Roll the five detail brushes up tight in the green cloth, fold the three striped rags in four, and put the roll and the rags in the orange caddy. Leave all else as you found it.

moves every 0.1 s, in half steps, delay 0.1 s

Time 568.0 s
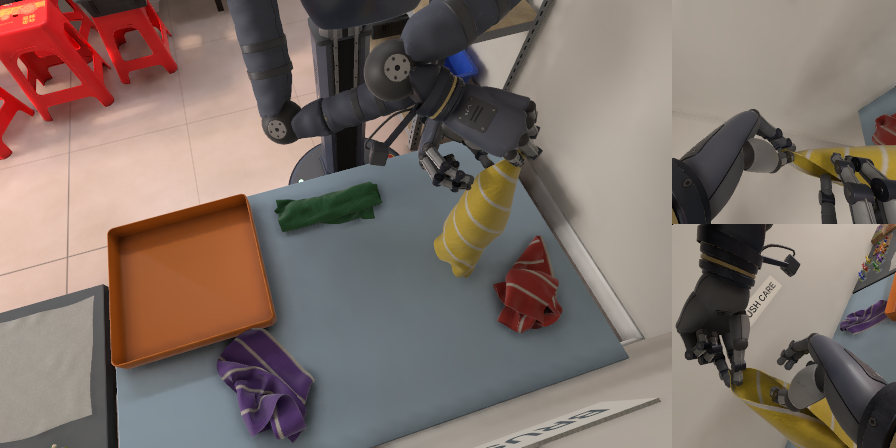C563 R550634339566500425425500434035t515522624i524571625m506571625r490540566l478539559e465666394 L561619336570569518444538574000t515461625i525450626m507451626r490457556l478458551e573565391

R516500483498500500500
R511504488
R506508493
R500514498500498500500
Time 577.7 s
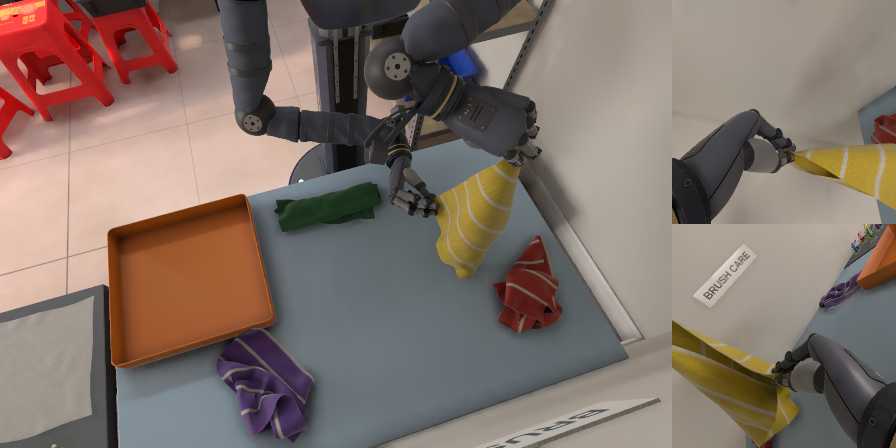C563 R543680349576500435435500424000t514541626i526549625m509553627r490541557l479541551e447671405 L560619336569570517444537574000t515461625i525450626m507451626r490457556l478458551e573564391

R467490490501480506500 L492504506496504509500
R462488487501476506500e424468466 L490504506494506509500
R457486484501470506500e415456460 L490504506493508511500
R455484483501468506500e410446463 L490506506493508513500
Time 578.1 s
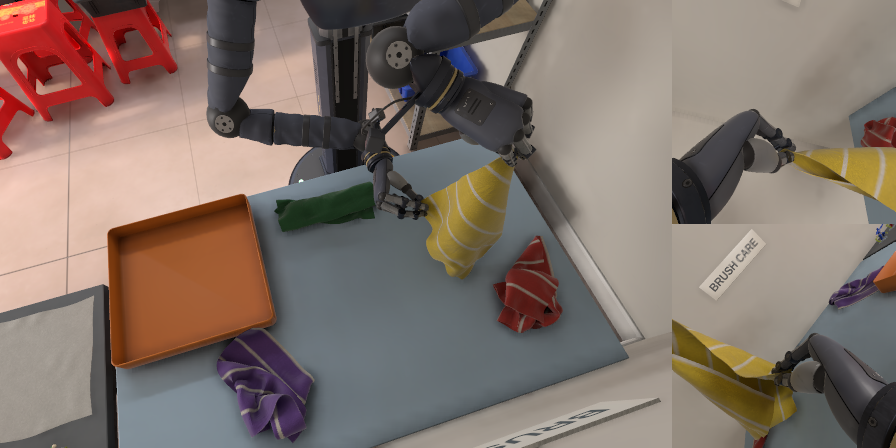C563 R536677347585505448448498415000t514541626i526549625m509553627r490543556l478542550e434667400 L559620337565575511445537575000t515461625i525450626m507451626r490457556l478458551e576564392

R452484485501468506500 L490506508493508513500e514486509
R454484485500468508500 L490506508493508513500e510480510
R455482483502468509500 L490506510493508513500e512482511
R455482483502468509500 L490506508493508513500e514484511
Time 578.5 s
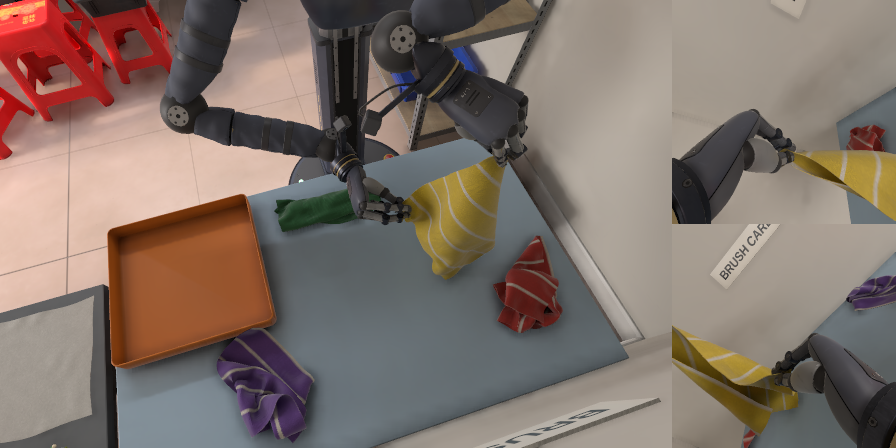C563 R526674344595510470470496405000t514541626i526549625m509553627r490543556l478542550e415654393 L556622338558582503446535577000t515461625i525450626m507451626r490457556l478458551e580562393

R457484484501466506500 L492506508493508513500
R459482482501466506500 L490506508493508515500
R461480483500468508500 L490506508493508515500
R462480485500468508500 L492506506493508513500
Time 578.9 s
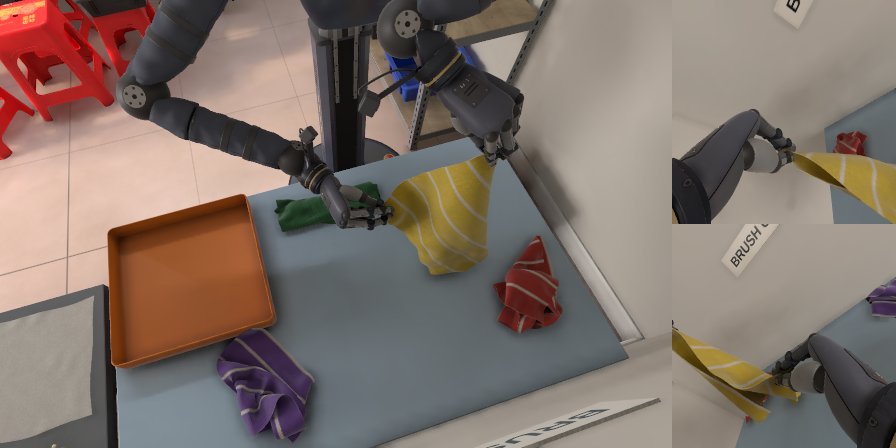C563 R517671341599515494495496400000t514541626i526549625m509553627r490543556l478542550e401640389 L553623339549587495448534578000t515461625i525450626m507451626r490457556l478458551e583560395

R464482486503470507500 L492506506493508511500
R469484485503472507500e478450487 L492506506493508511500
R468484487500474508500e486432470 L492506508493508511500
R469480485500474510500 L492508506493508513500
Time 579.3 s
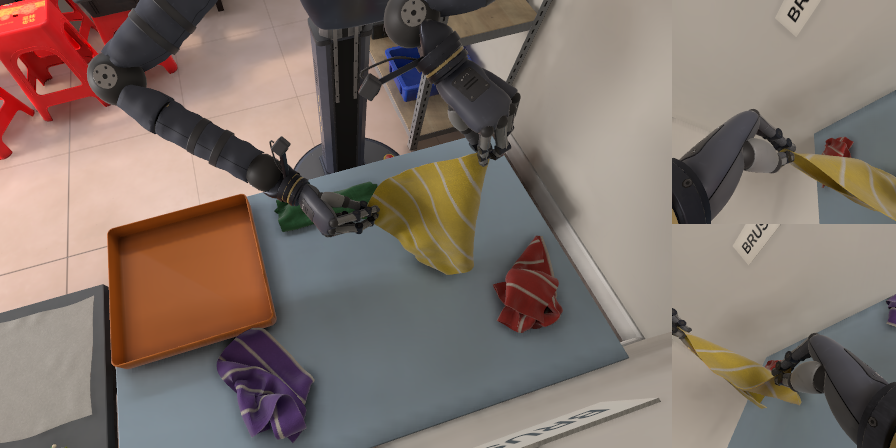C563 R509667339596521516517497401000t514541626i526549625m509553627r490543556l478542550e395629388 L551625341541590487450534579000t515461625i525451625m507451626r490457556l478458551e588560397

R468476487499476512500 L490508506493508513500
R468476488497480514500 L492508508493508513500
R467474490494488517500 L492506508493508513500
R467472492489496520500 L490506508493508513500
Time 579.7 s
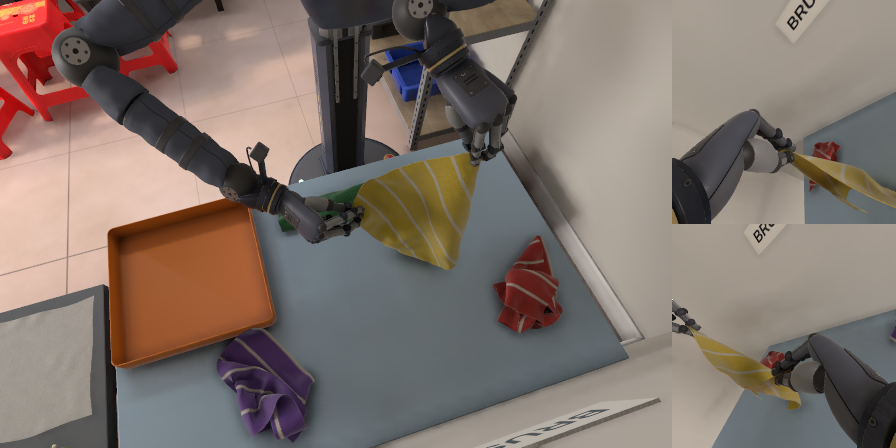C563 R502663337590531530532498405000t514542626i526549625m509554627r490543556l478542550e393613382 L549627342531593480451534581000t515461625i525451625m507451626r490457556l478458551e592561398

R471470493486502524500 L490506508493508513500
R473470494484506525500 L490506508493508513500
R475470494482508525500 L492506508493508513500e519504508
R474472496482508525500 L492508508493508513500e519504508
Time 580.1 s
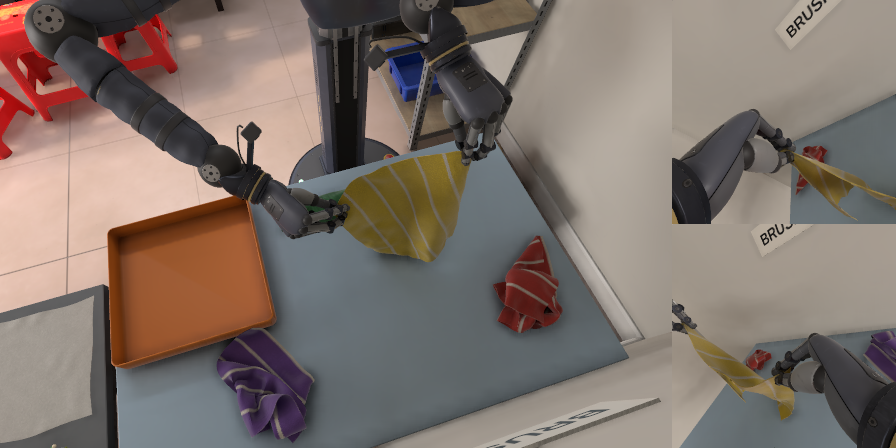C563 R495657335584549523530493405000t514542626i526549625m509553627r490543556l478542550e388603385 L546628343521594473453534582000t515461625i524451625m507451626r490457556l478458551e597563399

R476470497482510527500 L492508506493508515500e521514507
R477468495482510527500 L490508506493508513500e526524504
R479470495482508527500 L492508506493508513500
R481470496482508527500 L492508506493508513500
